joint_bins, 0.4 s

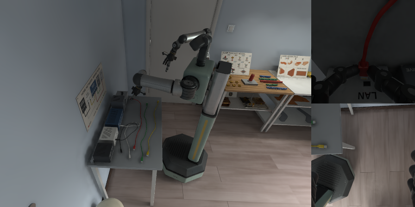R joints -8 119 33 141 -64 21 -133, 411 -277 309, 30 13 -95, 43 -91 0, 126, tips 0 -75 145, 23 74 147, 0 74 147, -23 74 147. L joints 91 9 -111 83 -71 -23 89, 629 49 49, 42 14 -90, -26 97 3, 8, tips 0 14 144, 23 -77 146, 0 -12 146, -23 -77 145. Torso joints 675. Base. Camera -70 1124 1016, 29 -72 -63, -91 -41 5

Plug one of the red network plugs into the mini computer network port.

128 128 128 128 128 128 128 255 128 128 128 128 128 128 128 128 128 128 128 128 128 130 129 126 131 129 125 0 128 128 128 128 128 128 128 128 128 128 128 128 128 128 128 128
